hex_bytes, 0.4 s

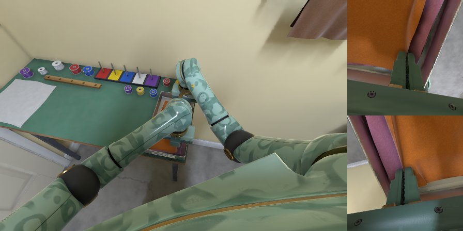R 52 565 407, 1 100 0, -98 1 22, 2. L 14 566 232, 1 100 0, 98 -1 -21, 2. Base. Head -20 57. Camera 595, 0 84 54, 100 0 0

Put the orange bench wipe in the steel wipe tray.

7FF7FD7FC7FF8087FEDF48078007FA800800800DF5800800800800800
